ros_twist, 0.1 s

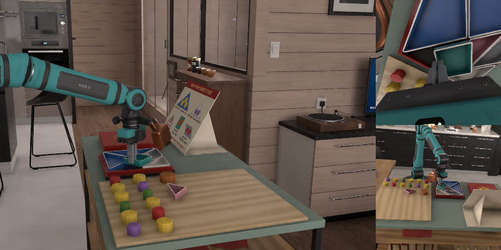R 620 355 55, 0 0 -100, 55 84 0, 3. Camera 666 -1063 512, 10 97 -23, 99 -10 1

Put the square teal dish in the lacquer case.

twist: {linear: {x: -0.001, y: 0.002, z: -0.025}, angular: {x: 0.00, y: 0.00, z: 0.00}}
gripper: {position: 0.000}
